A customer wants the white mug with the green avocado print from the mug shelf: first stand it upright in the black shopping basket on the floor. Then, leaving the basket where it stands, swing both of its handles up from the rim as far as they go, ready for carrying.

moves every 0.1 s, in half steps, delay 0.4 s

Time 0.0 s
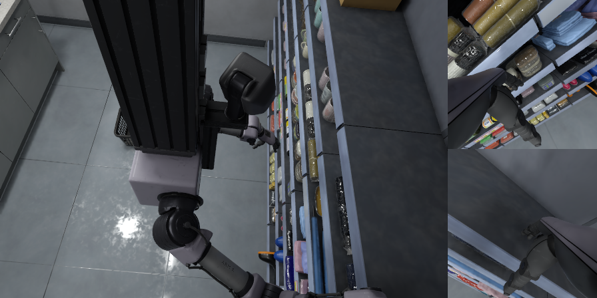C560 R623722247500600500600500493096t515488623i526605624m505606625r484606622l460602603e556739264 L587858459500600500400500506096t515512623i526395624m505394625r484394622l460398603e487784450

hold
B500502500
B499508500
B498516500
B497525500
B497534500
B496541500
B495547500
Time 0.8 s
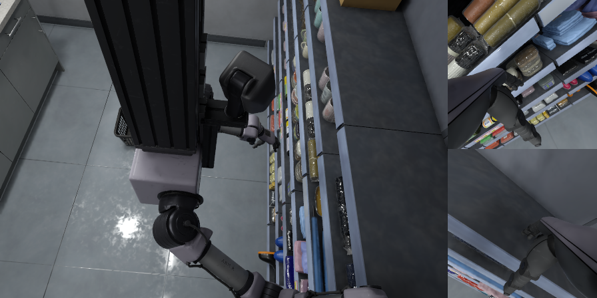C560 R623722249500600500600500494096t515488623i526605624m505606625r484606622l460602603e556739266 L587858460500600500400500506096t515512623i526395624m505394625r484394622l460398603e487784451

B494554501
B494560501
B493564500
B493568500
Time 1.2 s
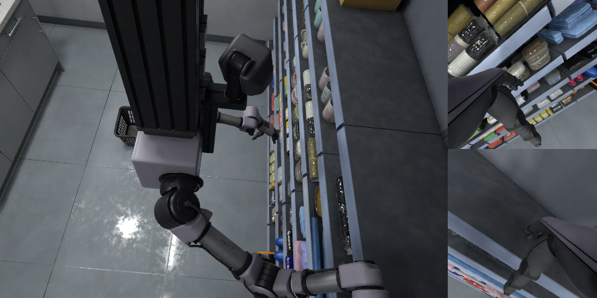C560 R623722264500600500600500494096t515488623i526605624m505606625r484606622l460602603e555739278 L587858475500600500400500506096t515512623i526395624m505394625r484394622l460398603e487784464

B492570500
B492573501
B492574500
B492574500
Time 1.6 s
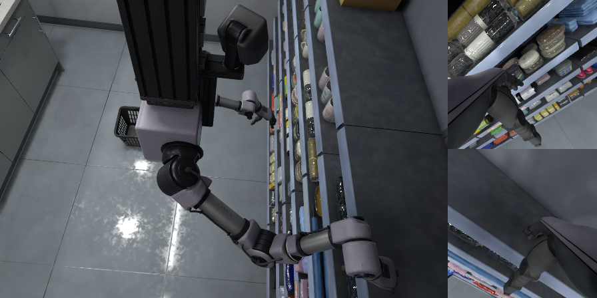C560 R622722289500600500600500494096t515488623i526605624m505606625r484606622l460602603e554739303 L586858501500600500400500506096t515512623i526395624m505394625r484394622l460398603e486784489

B492573500
B493570501
B493568501
B493564500
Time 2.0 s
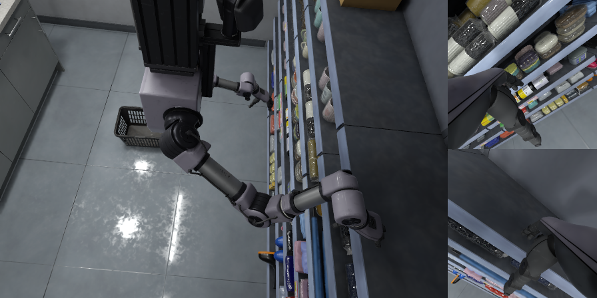C560 R620722320500600500600500494096t515488623i526605624m505606625r484606622l460602603e553739333 L584858531500600500400500506096t515512623i526395624m505394625r484394622l460398603e484784519

B494560500
B495553500
B495547500
B495539500
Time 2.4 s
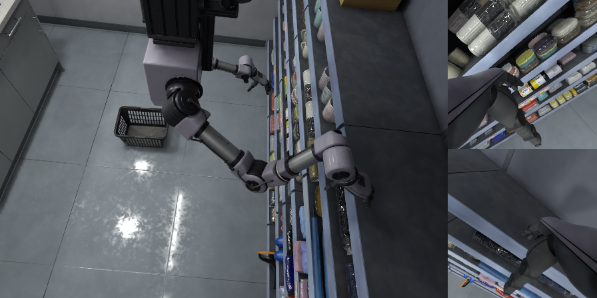C560 R619722350500600500600500494096t515488623i526605624m505606625r484606622l460602603e552739363 L583858561500600500400500506096t515512623i526395624m505394625r484394622l460398603e483784548

B496532501
B497525501
B499517500
B500509499
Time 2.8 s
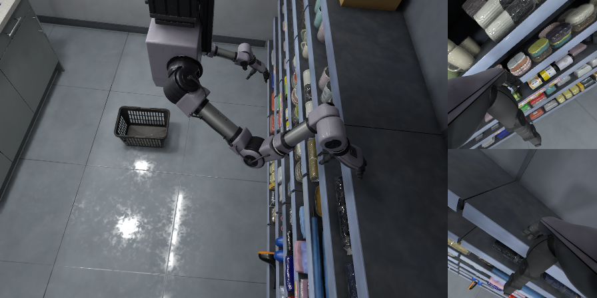C560 R618722372500600500600500494096t515488623i526605624m505606625r484606622l460602603e551739386 L582858583500600500400500506096t515512623i526395624m505394625r484394622l460398603e482784572

hold
hold
hold
hold
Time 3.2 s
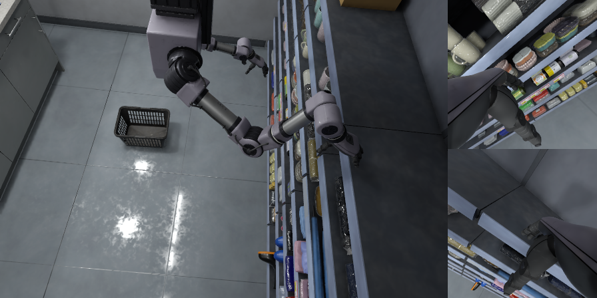C560 R618722381500600500600500494096t515488623i526605624m505606625r484606622l460602603e550739397 L581858592500600500400500506096t515512623i526395624m505394625r484394622l460398603e481784583

R494498500508504496500
R488494498516510491500
R481492493523516485500
R477490492528518482500
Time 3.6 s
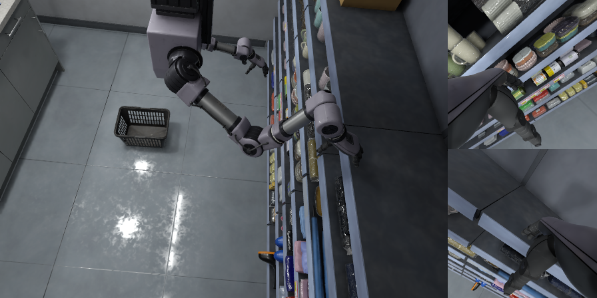C560 R618722381500600500600500494096t515488623i526605624m505606625r484606622l460602603e550739398 L581858592500600500400500506096t515512623i526395624m505394625r484394622l460398603e481784583

R475490493530518481500
R476490495530520481500
R477494498532520482500
R478500503532520482500
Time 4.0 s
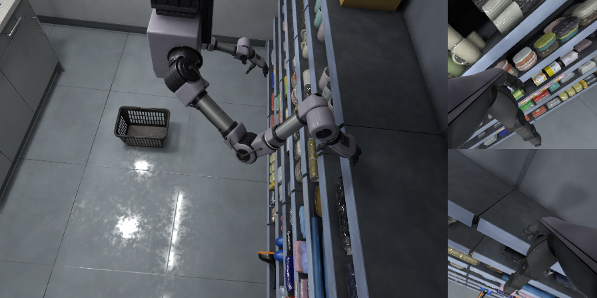C560 R616721381508599512599493485096t515488623i526605624m505606625r484606622l460602603e545741392 L581858592500600500400500506096t515512623i526395624m505394625r484394622l460398603e481784583

R481514512530518481500
R485528524533518480500
R487544536533520480500
R490554545533520480500
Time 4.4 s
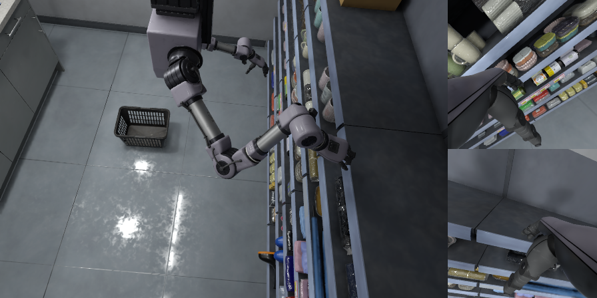C560 R611719381524592530594486470096t515488623i526605624m505606625r484606622l460602603e528742376 L581858592500600500400500506096t515512623i526395624m505394625r484394622l460398603e481784584

R493564555531518479500
R493570559531518479500
R493568559530518481500
R491570559532518482500
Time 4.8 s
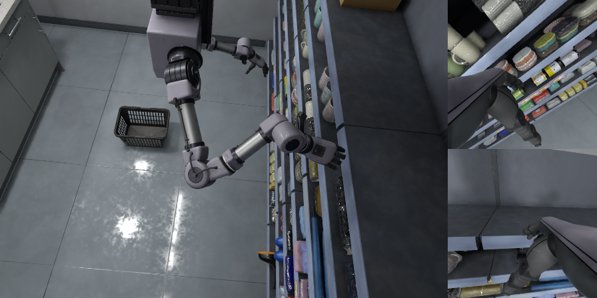C560 R609725387540580544587482453096t515488623i526605624m505606625r484606622l460602603e503739363 L581858592500600500400500506096t515512623i526395624m505394625r484394622l460398603e481784584

R492570557532518482500
R493570555530518481500
R496570558530520481500
R502566554530520483500
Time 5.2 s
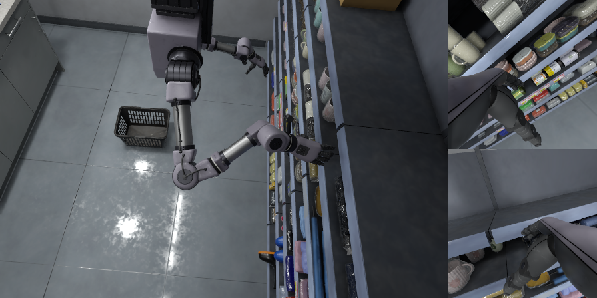C560 R608738399557562554577483438096t515488623i526605624m505606625r484606622l460602603e491749366 L581858592500600500400500506096t515512623i526395624m505394625r484394622l460398603e481784583

R526566546530520483500
R553556534530518481500
R581540517525514484500
R594526500519512488500
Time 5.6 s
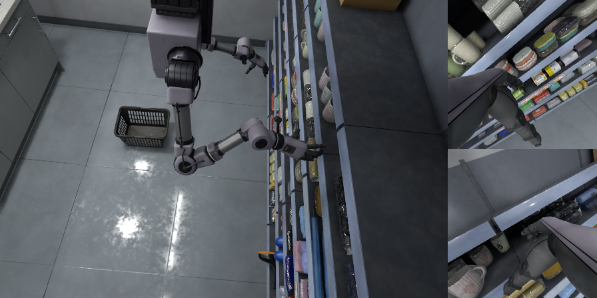C560 R607752411572541556565489425096t515488623i526605624m505606625r484606622l460602603e488778395 L581858592500600500400500506096t515512623i526395624m505394625r484394622l460398603e481784583

R584514492514508492500
R561508497508506495500
R543504499
R531500503
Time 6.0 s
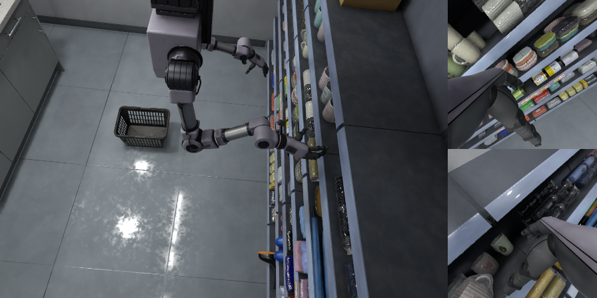C560 R620761416582521553555497417096t515488623i526605624m505606625r484606622l460602603e493789426 L581858592500600500400500506096t515512623i526395624m505394625r484394622l460398603e481784583

R518500502
hold
hold
hold
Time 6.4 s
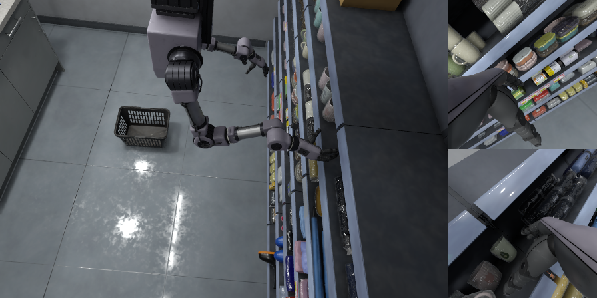C560 R632763416584516552552500415096t515488623i526605624m505606625r484606622l460602603e505788431 L581858592500600500400500506096t515512623i526395624m505394625r484394622l460398603e481784583

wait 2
R529506498504496495500t500501500i500499500r500498500l500499501
R558514498508490490500t500506502i500497501m500498500
R582514498509488488500t500501500i500499500m500499500r500499500
R586516497508488490500m500498500
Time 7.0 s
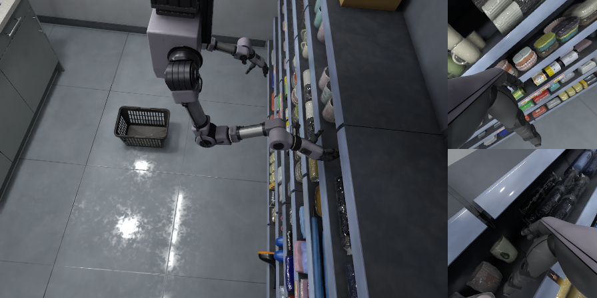C560 R634763416584516551552500415096t515488623i526605624m505606625r484606622l460602603e507787432 L581858592500600500400500506096t515512623i526395624m505394625r484394622l460398603e481784583

R584512497507492494500m500499500
R576506496503496497500t500499500
R573502499
R572500501
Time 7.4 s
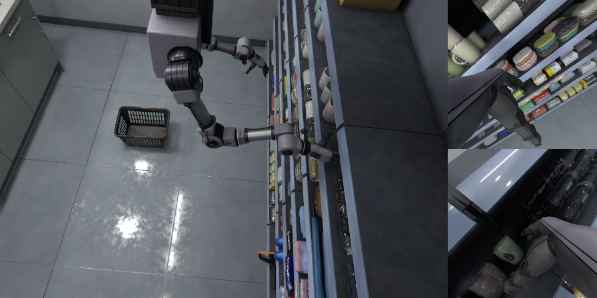C560 R646765416581508558558500419096t515491624i526603625m505605625r484604622l461601604e515784430 L581858592500600500400500506096t515512623i526395624m505394625r484394622l460398603e481784583

R571500503
R570500502
R560500505
R547500511
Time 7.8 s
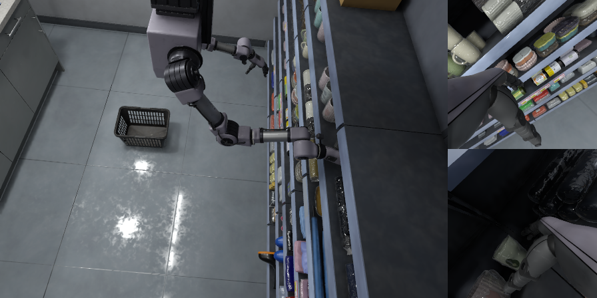C560 R662766416579504561561500421096t515489623i526604625m505604625r484605622l461601604e530777429 L581858592500600500400500506096t515512623i526395624m505394625r484394622l460398603e481784583

R539502516
R535500519
R531500520
R525502518
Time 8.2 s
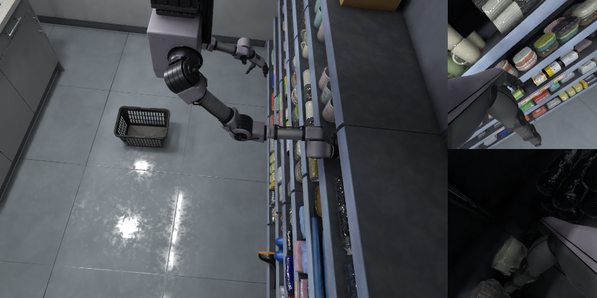C560 R675766417579504561561500420096t515489624i526604625m505604625r484605622l461601604e543766430 L582858592500600500400500506096t515512623i526395624m505394625r484394622l460398603e481784583

R515502512
R507500505
R502502501500500500500
hold
